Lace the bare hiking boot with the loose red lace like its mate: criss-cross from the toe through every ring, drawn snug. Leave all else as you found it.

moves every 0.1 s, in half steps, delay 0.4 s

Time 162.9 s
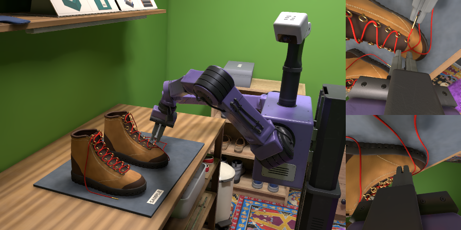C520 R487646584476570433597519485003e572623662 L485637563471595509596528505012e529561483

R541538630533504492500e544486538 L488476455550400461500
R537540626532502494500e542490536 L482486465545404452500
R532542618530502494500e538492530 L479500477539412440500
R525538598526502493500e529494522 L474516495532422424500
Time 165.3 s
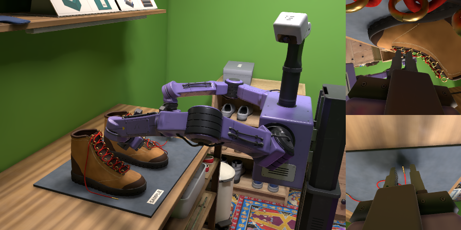C520 R498661623497599485598500478030e577611667 L471638553524558578423463552012e521582462

hold
hold
hold
hold
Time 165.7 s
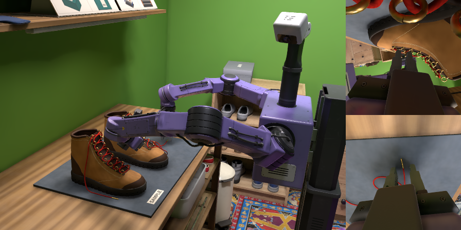C520 R497661619500600500598500478030e570604660 L471638553524558578423463552012e521582462

R498510496500500500492
R496516492e494494494
R497522490e496490494
R498518494e496486494
R500514498
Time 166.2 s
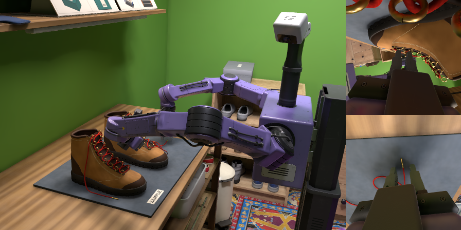C520 R497661619500600500598500478030e570604660 L471638553524558578423463552012e521582462

hold
R500504500
hold
hold
